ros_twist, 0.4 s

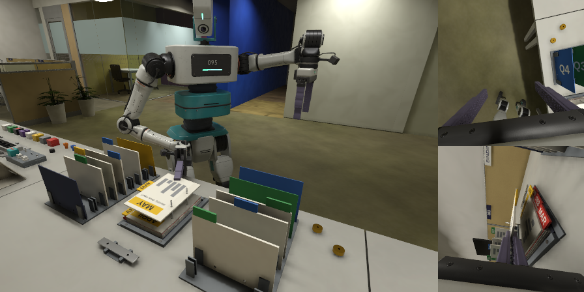R 416 -284 79, 90 -43 -5, -6 0 -100, 4. L 520 200 302, 0 0 -100, 49 -87 0, 128. Base. Camera 1130 -510 512, -81 45 -38, 48 87 1

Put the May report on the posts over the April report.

right_twist: {linear: {x: 0.001, y: -0.001, z: -0.051}, angular: {x: 0.13, y: 0.06, z: 0.00}}
right_gripper: {position: 0.019}
left_twist: {linear: {x: 0.000, y: 0.000, z: 0.000}, angular: {x: 0.00, y: 0.00, z: 0.00}}
left_gripper: {position: 0.128}
cmd_vel: {linear: {x: 0.000, y: 0.000}, angular: {z: 0.000}}
